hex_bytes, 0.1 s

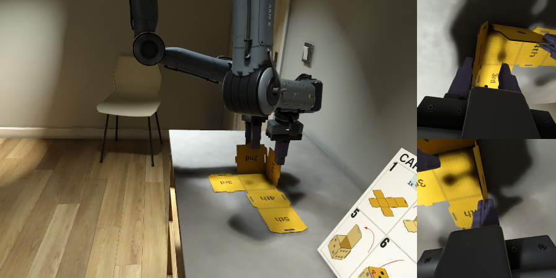R 248 457 967, 0 100 0, 98 0 21, 1. L 176 450 1059, 6 96 -26, 20 -26 -94, 44. Base. Camera 551, 3 39 92, 100 -7 0

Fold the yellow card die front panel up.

800800800800800800FFF8038047FF80080080093D800800800
